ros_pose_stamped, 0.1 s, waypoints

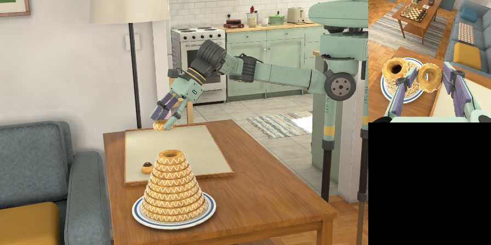R 959 -17 243, 67 -10 -74, -1 -99 13, 59. Base. Camera 1523 1100 614, -47 -83 -29, -86 51 -5
pose: {position: {x: 0.9594, y: -0.0168, z: 0.2428}, orientation: {x: 0.931, y: 0.021, z: 0.359, w: 0.062}}
gripper: {position: 0.0592}
base: {forward: 0.0000, left: 0.0000, turn_left: 0.000}

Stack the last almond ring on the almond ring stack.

pose: {position: {x: 0.9777, y: 0.0536, z: 0.2328}, orientation: {x: 0.930, y: 0.041, z: 0.360, w: 0.054}}
gripper: {position: 0.0559}
